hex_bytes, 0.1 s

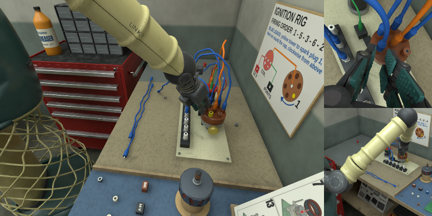R 143 375 498, 43 82 38, 66 1 -75, 19. Base. Camera 520, -1 61 79, 100 1 0

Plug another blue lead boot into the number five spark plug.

7B97A97537B1798887D4E800800800
